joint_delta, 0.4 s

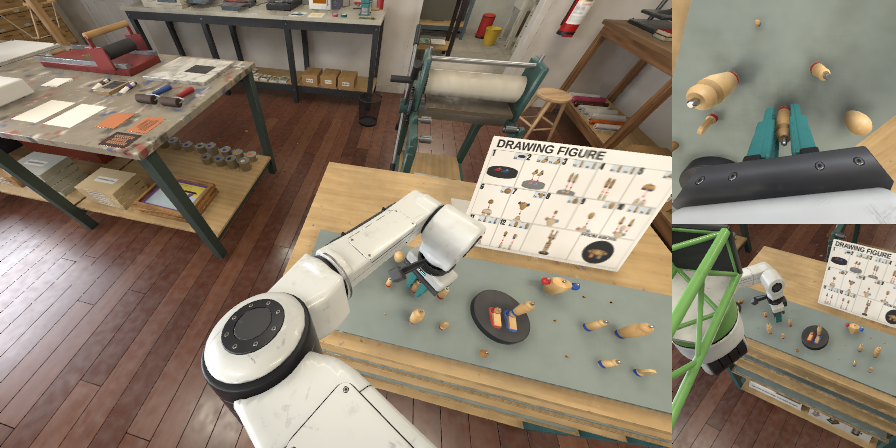R joints -55 68 103 100 -66 -82 9, 744 -6 881, 0 0 -100, 86 52 0, 19. Torso joints 508. Base. Camera 518 194 1422, 62 -1 -79, -1 -100 0

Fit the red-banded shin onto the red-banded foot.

R499503498505498497498481 B500500500
